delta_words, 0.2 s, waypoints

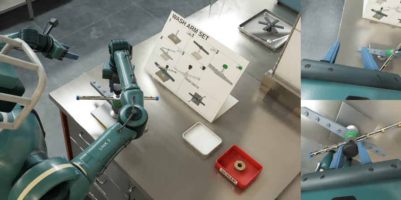R -48 1035 952, -2 100 0, 100 2 -8, 34. L -241 977 1083, 55 69 48, 66 0 -75, 56. Base. Camera 1202, 6 75 66, 100 -7 0

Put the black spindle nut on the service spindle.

R down 6 close 12 B500500500
